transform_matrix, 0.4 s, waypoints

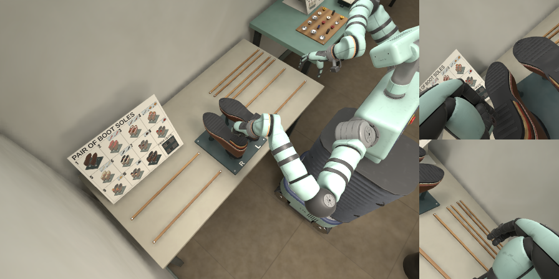R 390 62 321, 0 0 -100, 100 2 0, 71, tips 12 -3 104, 18 81 105, 3 81 105. L 431 460 237, 0 -1 -100, -97 -22 0, 0, tips 18 -37 67, 14 -40 105, 5 -36 63. Base. Camera 170 917 1158, 32 -35 -88, -74 -67 -1
right matrix: -0.019 1.000 -0.001 0.390 1.000 0.019 -0.002 0.062 -0.002 -0.001 -1.000 0.321; gripper: 0.071; thumb: 0.012 -0.003 0.104; index: 0.018 0.081 0.105; middle: 0.003 0.081 0.105
left matrix: 0.224 -0.975 0.001 0.431 -0.975 -0.224 -0.006 0.460 0.006 0.000 -1.000 0.237; gripper: 0.000; thumb: 0.018 -0.037 0.067; index: 0.014 -0.040 0.105; middle: 0.005 -0.036 0.063
base: 0.000 0.000 0.000

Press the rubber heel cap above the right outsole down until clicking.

right thumb: 0.013 -0.003 0.104; index: 0.018 0.080 0.105
left matrix: 0.022 -1.000 0.000 0.429 -1.000 -0.022 -0.008 0.461 0.008 0.000 -1.000 0.237; thumb: 0.018 -0.038 0.067
